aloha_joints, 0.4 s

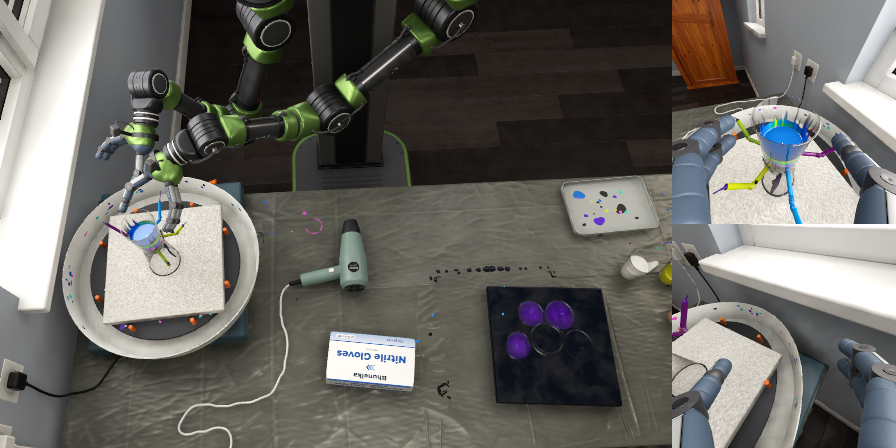R joints 66 15 137 51 -100 91, 382 -625 241, 49 -65 -58, -80 -60 0, 116, tips 0 -67 145, 12 66 146, -12 66 147. L joints -61 59 61 10 -49 97, 553 -508 318, 81 -40 -43, -44 -90 0, 105, tips 0 62 145, 12 -61 147, -12 -61 147. Torso joints 456. Camera 1154 -87 1469, -44 1 -90, 5 100 -1
[-1.061, 1.030, 1.061, 0.182, -0.861, 1.697, 0.83, 0.000, 0.062, 0.145, 0.012, -0.061, 0.147, -0.012, -0.061, 0.147, 1.148, 0.262, 2.399, 0.888, -1.742, 1.583, 0.92, 0.000, -0.067, 0.145, 0.012, 0.066, 0.146, -0.012, 0.066, 0.147, 0.456]

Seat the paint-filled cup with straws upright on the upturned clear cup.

[-1.129, 0.949, 1.382, 0.081, -1.093, 1.802, 0.84, 0.000, 0.062, 0.145, 0.012, -0.062, 0.147, -0.012, -0.060, 0.147, 1.148, 0.262, 2.398, 0.887, -1.742, 1.583, 0.92, 0.000, -0.067, 0.146, 0.012, 0.065, 0.147, -0.012, 0.065, 0.147, 0.456]
